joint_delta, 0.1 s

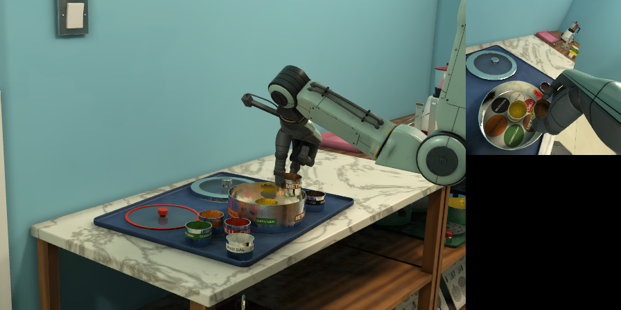R joints -18 2 111 -39 -104 84, 526 11 128, 15 4 -99, 24 -97 -1, 32, tips 20 21 149, 20 89 150, 8 54 76, -14 52 68. Torso joints 762. Base. Camera -486 1218 566, 68 -69 -24, -71 -71 3

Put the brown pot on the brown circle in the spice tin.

R516490503532518511485t501515498i502485498m500500500r500500500 B500500500
